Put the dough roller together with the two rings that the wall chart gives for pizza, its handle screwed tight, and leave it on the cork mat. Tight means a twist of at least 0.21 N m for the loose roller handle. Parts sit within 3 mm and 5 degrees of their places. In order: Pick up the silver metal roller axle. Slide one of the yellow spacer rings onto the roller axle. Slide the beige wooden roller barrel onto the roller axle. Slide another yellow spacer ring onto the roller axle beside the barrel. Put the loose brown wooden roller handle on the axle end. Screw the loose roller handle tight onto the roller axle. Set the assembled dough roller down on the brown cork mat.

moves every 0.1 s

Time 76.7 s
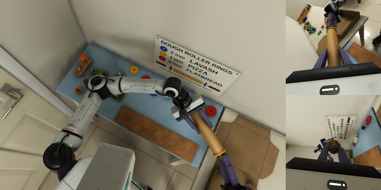C569 R580724268472485595483598511033e543752157 L565721294559568456419545462047e454698333

R499499500501499500500 L500499499500501500500
L500499499
hold
L500500499500501500516
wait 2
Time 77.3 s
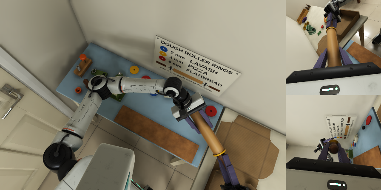C569 R580724268472484595483598511033e543752157 L565721294559568456419545462047e454698333

hold
L499500500500500500500
hold
L498499501
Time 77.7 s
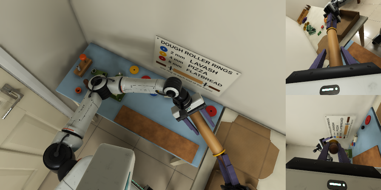C569 R580724268471486595484598510033e544752157 L565721294559568455419545462063e454698333

R500498500 L492488502
L484475504
L477466507499498500500
L475464511498495501500
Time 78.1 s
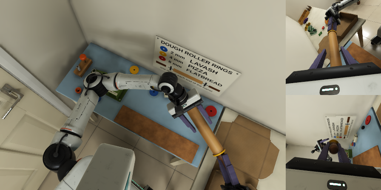C569 R580724268471485595484598510033e544752157 L560714295559567456419545462063e449694336

L478473514498490502500e477481508
R500498499e501501498 L484484516497485504500e478485506
Re501499498 L487491517496483504500e481491504
L489494518496483503500e483491503
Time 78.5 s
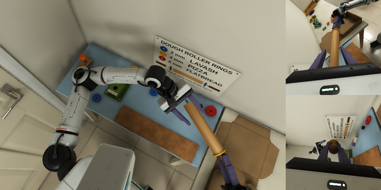C569 R580724268471485595484598510033e544752156 L551703303565568466428539443063e439687338

R501499500 L490496517496482503500e484492502
R501498499 L491496516496482504500
L492498516496483504500
R500498500501500501500 L492499516496483503500
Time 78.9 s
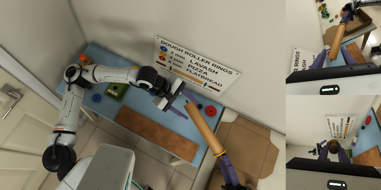C569 R580724268471485595484598510033e545752156 L547701309568570478442533425063e433684339

L491499515496482503500
R500498500 L491498514496482504500
R500498499502499501500 L491499515496483504500
R501498499 L492500515496483504500
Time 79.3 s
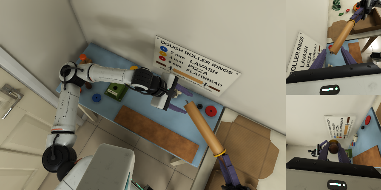C569 R580724267470486594483598510033e545751156 L543701317568573494466524409063e430681339

L492500515496482504500
L492499514496482503500
R500498499 L491500514497482503500
L490502515497482503512
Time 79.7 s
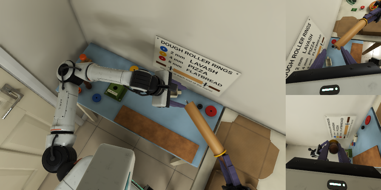C569 R581724267470486594484598510033e545751156 L539701324564577508492517402063e429677339

L490502515497483503500
R501498499 L490503516496482503500
R501497499501500501500 L490504516497482503500
L490504515498484502500
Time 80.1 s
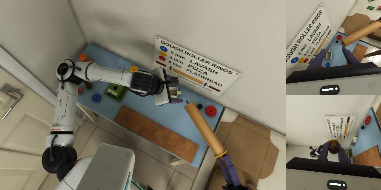C569 R581724267470486594483598509033e546751156 L535702331556580521519512403075e430675339

L493502509499490501500
L497501503
hold
L500500499500500500500
hold
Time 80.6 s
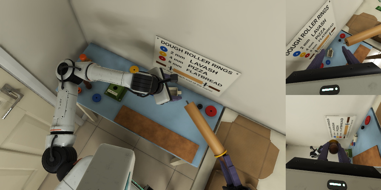C569 R581724267470486594483598509033e546751156 L533703333553581525527511405075e430674339

L500500500
hold
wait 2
L495503507499492501500
R501498499 L489506515498484501500
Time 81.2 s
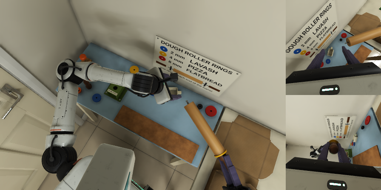C569 R581724267470486594483598509033e546751156 L532704335551582528535510407075e430674339

L487508518498482501500e500495499
L487509518498482501500
R501498499502499501500 L486511518499481501500
L486513519499481501500
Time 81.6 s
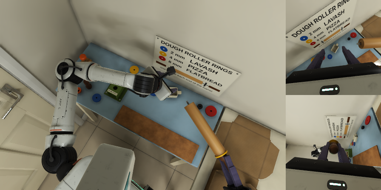C569 R582723267469486594483598509033e546751156 L526709344540583539560509421075e430674339

R501498499501500501500 L486514519500482500500
R501498499 L485515519500482500500
R501497499502500501500 L484517519501481500500
R501497499503499502500 L485519519502481500500
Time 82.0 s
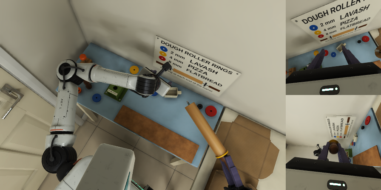C569 R582723266469486594483598509033e547751156 L519716353527583549580509441075e430676339

R501498499 L484521519502482499500
R501498499 L483522520502482499500
L483524520503482499500
R501498499501500501500 L484524520504482498500
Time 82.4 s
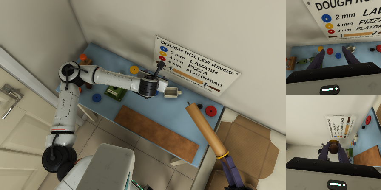C569 R583723266469485594482598509033e547751156 L512726362513580558594509466075e430680339

R502498499 L483525520505482498500
R501497499 L483527520505483499500
R501497499502499501500 L483528519505483499500
R501498498 L482528520505482498500
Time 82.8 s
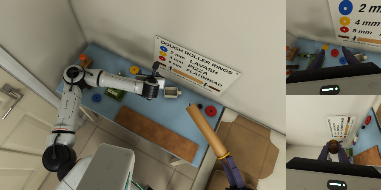C569 R583722265468485594482598509033e548750156 L504739371498575566599508494075e431687339

R501498499 L482528520505482498500e506512499
R501498499501500501500 L482529520505483498500
R502498499 L482531520505483498500
R502497499 L481533521505483498500
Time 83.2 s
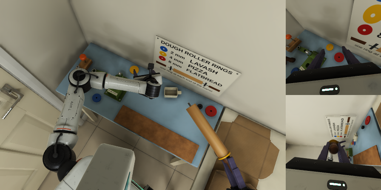C569 R584722265468486594482598508033e549750156 L496752380482571568598504522075e434693339

R501497499 L480535523505483498500
R501498498 L481535523505484499500
R501498499501499501500 L484529519504489499500
L490521513502495499500
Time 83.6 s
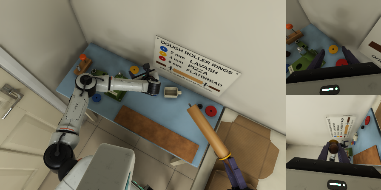C569 R585722264467487593482598508033e550749156 L489766389469567568591500541075e437701337

L495510507501498500500
L499502502
hold
hold
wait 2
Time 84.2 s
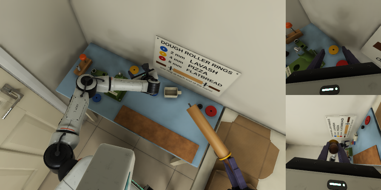C569 R585722264467487593482598508033e550749156 L488768390468566568591500542075e438703337

R500498499
hold
hold
R499498500
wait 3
L496508506500500499500
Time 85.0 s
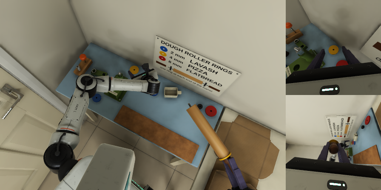C569 R584722264467487593482598508033e550749155 L488768391469567568591500542075e438703337

L493516512500499499500
L491520514
L493519513
L495515510
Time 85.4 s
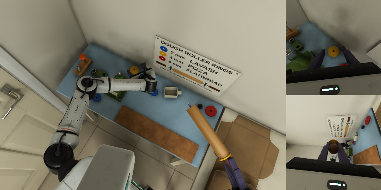C569 R584721264467486593482598508033e550749155 L486775395469566568590499543073e437705336

L494515510
L494514510
hold
hold
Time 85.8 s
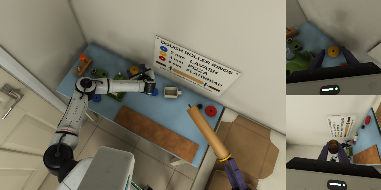C569 R584722263467486593482598508033e550749155 L485775396471566570591497541073e436706336

L495511509497498502460
L495511509497498502460
L495511509497498502460
L494510508497498503460
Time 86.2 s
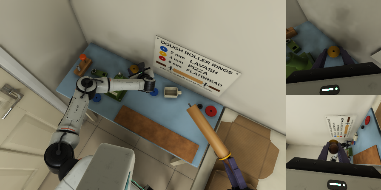C569 R585722265467487593482598508033e550749156 L484778398469566569591498542054e436707336

L499503500498499501490
L499503500499499501490
L499503500499500501490
hold
hold
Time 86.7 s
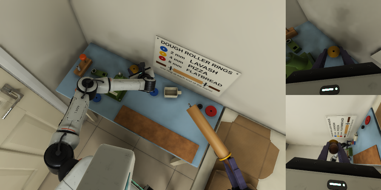C569 R584722264467486593482598508033e550749156 L484777398469566568591499542054e437707335

hold
hold
L500489499
L501475496498499499500
R500498500502499501500 L507465486497499495500
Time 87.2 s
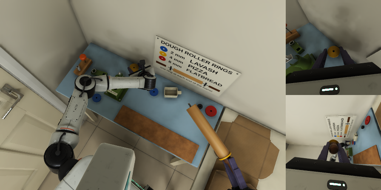C569 R585722264467487593482598508033e550749156 L485772398469567567590499543054e436704336

R500499499 L513464475494499491500e488480506
R500500500502498502500 L517467470492499488500
R499500500501497502500 L520470467491499486500
R500500500 L520473467491498486500
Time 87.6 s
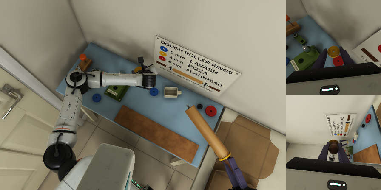C569 R585722264463486592481598507033e552749157 L493756383483580558588486545054e430697338

R500500500501498501500 L519474467490498486500
R500500500502497501500 L520474467490499485500
R500500500502498502500 L520474467490500485500
R500501500501498502500 L520474466490500486500
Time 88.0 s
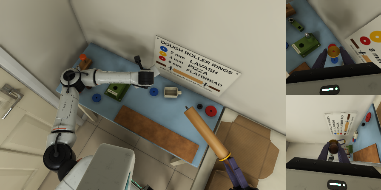C569 R585723264460486591480598506033e553749158 L501745369502589545583474549054e426694339

R500501500501497502500 L519474466490500486500
R500500500501497502500 L518474466489501486500
R500500500501497501500 L518475466489502486500e493495500
R500500500501497501500 L517475466489502486500e493494500
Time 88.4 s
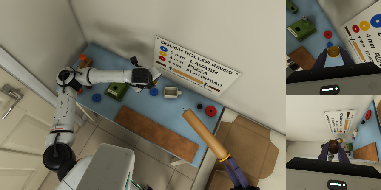C569 R585724264456486589479598505033e556748159 L509733353522593530578465552054e423692339

R500501500502497502500 L517475467489502486500
R500501500502497502500 L516475467489503487500
R501500500501497502500 L516476466489504487500
R500500500501497502500 L517476465490504486500
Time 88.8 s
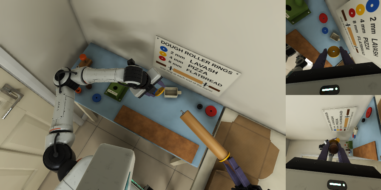C569 R585725264451486586477597503033e558747161 L517722338542590514572458555054e421691339

R500501500501497502500 L518476464490504486500
R500501500501497502500 L521479462490503488500
R501500500501498502500 L524483462491503490500
R500499500 L520489471494502493500
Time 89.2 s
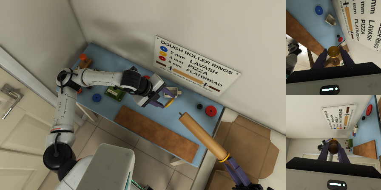C569 R585726264448485584476597502033e561747163 L526714322557582500567454558054e423693339

R500499500 L514496483497501496500
R499499500501499501500 L507500492
hold
hold
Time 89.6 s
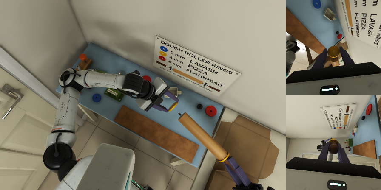C569 R585726264447486584476597502033e561746163 L529713319558581498566453558054e426694339

hold
L503499493501500501500
L507498487
L508499486501500501500
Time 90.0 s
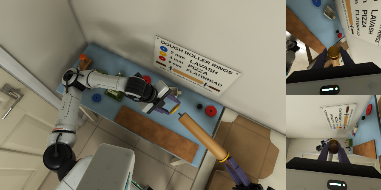C569 R585726264447486584476597502033e561746163 L531713315558582499567454558054e429693339

L508501490
L507501492
L506501493
L505501495
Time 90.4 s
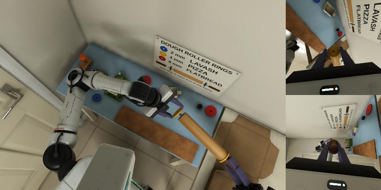C569 R585726264447486584476597502033e561746163 L534713312557582499567454558054e433693339

L505501496
hold
hold
hold
hold
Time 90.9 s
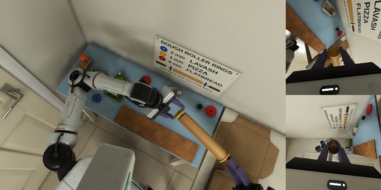C569 R585726264447486584476597502033e561746163 L535714311557582499567454558054e435693339

L501499497501499500500
L503499496
L504499496
L504501496499501499500
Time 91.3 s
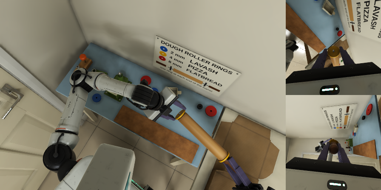C569 R585726264447485583476597502033e561746163 L536713310557582500567453558054e437692338

L503502497495503496500
L503503498492505493500
L502502499494504495500
hold
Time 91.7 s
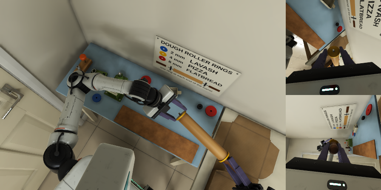C569 R585726264447486584476597502033e561746163 L537714309563577490567454558054e432697338

R500499500
hold
L500501500500500500521
hold
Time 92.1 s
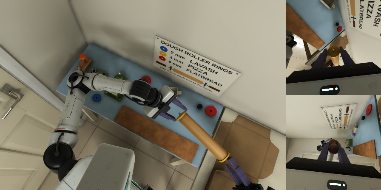C569 R585726264447486584476597502033e561746163 L537715309562578490567454558054e433697338

hold
hold
R500498500 L498498501
L488492506
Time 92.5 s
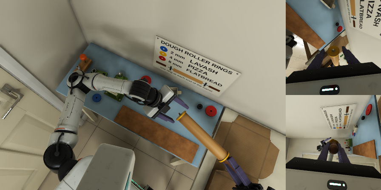C569 R585726264447486584477597502033e561746163 L537714309562578490567454558075e432697338

L477486513500499500500
L466490519500495501500
R499497500502500501500 L459500523499490503500
R499497499 L457511525498486504500e456496495
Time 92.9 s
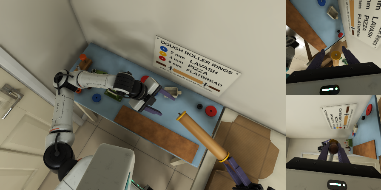C569 R585726264447486584477597502033e561746163 L521712318561579496561456566075e419695338

L457518525498484505500
R500497499502499501500 L457521524498483505500
L458522524498482506500
R499497500 L458524525498483507500
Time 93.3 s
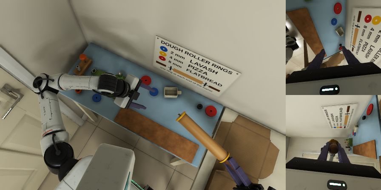C569 R585725264446486583477597502033e562746164 L502721329554584509544462581075e399694334

R499497499502500501500 L458525525498484507483
R499497499 L458525526497484508500
R499497499 L458526527496484510500
R500497499502499501500 L458527527496485511500
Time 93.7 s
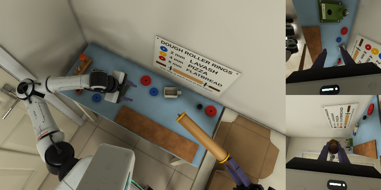C569 R585724263446485583478597503033e561746163 L483733341539590516527472592058e385692327

R500497499502499500500 L459528527496487511500
R499496500 L459528527495487512500
R499496500 L460528527494488513500
R500497499 L461528528494489513500
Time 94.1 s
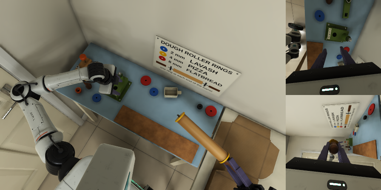C569 R584724263445486582479598503033e562746163 L465746354519597514513483598058e381692324

R500497499502499501500 L462529527494490514500
L462529526494490514500
R499497500 L462529526493490513500
R499497499501500500500 L460529524494491513500e507505504
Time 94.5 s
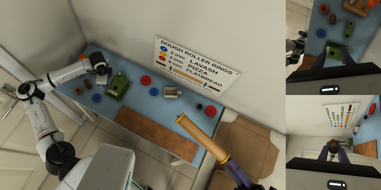C569 R584723263444486582480598503033e562746164 L448759366498600504500496600058e384695326

R499497499502499500500 L461528520495492511500e505503503
R500497499 L469521513497495507500
L479515507499498504500
L489507503
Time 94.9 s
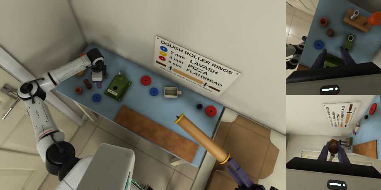C569 R584723263443486581481598504033e563746164 L436768371488599499494500600058e385696326

L496502500
hold
hold
L494504499
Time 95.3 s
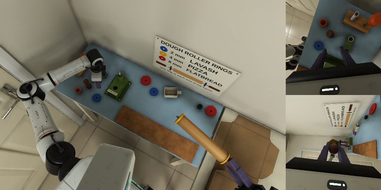C569 R584723263443486581481598504033e563746164 L436768371488599500494500600058e384696326

L488508498500499500500
L483512497
L480514498
L479514498
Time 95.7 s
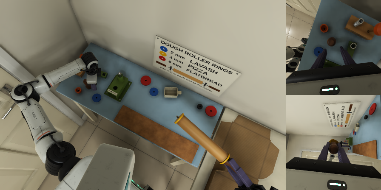C569 R584723263443486581481598504033e563746164 L428774370488599499493500600058e380695323

L479513498
L481512499
L485510499
L490507499
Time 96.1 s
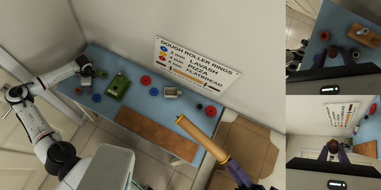C569 R584723263443486581481598504033e563746164 L421778369488599499493500600058e376693320

L494504499
hold
L499500500
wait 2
L500500500500500500460
L500500500500500500460
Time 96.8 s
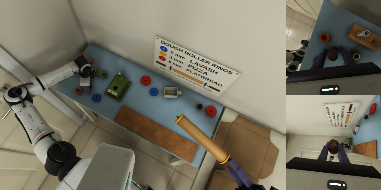C569 R584723263443486581481598504033e563746164 L419779369488599499493500600058e375692319

L500500500500500500460
L500500500500500500460
L500500500500500500467
hold
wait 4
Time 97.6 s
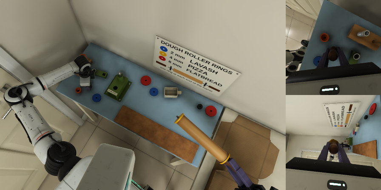C569 R584723263443486581481598504033e563746164 L419779369488599499493500600033e375692319

L501485500
L505469498
L518463492496500496500
R499499499501500502500 L531465485492500491500
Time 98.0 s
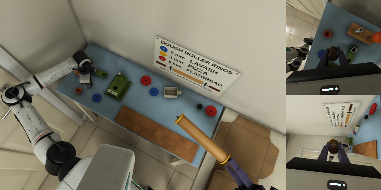C569 R584723263443486581481598503033e563746164 L425766367492600496493504600033e374691319

L539467481489500487500
L543468479488501486500
R500498500502499502500 L543469479488501486500
L543470479488500486500
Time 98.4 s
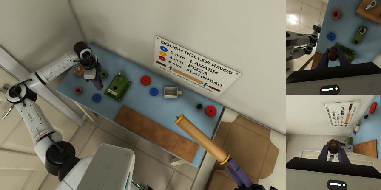C569 R584723262443485581480598503033e563746164 L443752357512597478497522597033e378691322

R499499499 L543470479488500485500
R499499499501500502500 L543470479488500485500
L542471478488500485500
L542471478488500485500
